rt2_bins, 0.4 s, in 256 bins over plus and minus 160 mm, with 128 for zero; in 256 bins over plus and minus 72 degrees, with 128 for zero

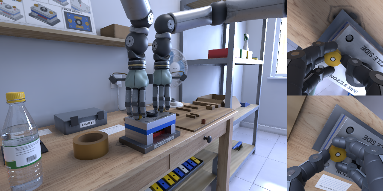R 514 -14 872, -3 5 -100, -58 81 6, 22, tips 0 -16 144, 23 5 143, 0 23 147, -23 6 143. L 515 117 872, -3 4 -100, 57 -82 -5, 22, tips 0 17 144, 23 -6 143, 0 -23 148, -23 -7 144. Base. Camera 116 492 1017, 69 -70 -15, -71 -70 -2

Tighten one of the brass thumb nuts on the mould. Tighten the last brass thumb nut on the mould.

0 126 127 128 128 128 42 241 128 126 129 128 129 128 128 129 128 128 129 128 126 128 128 128 127 42 241 128 130 129 128 127 128 128 128 128 128 127 128 128 128 128
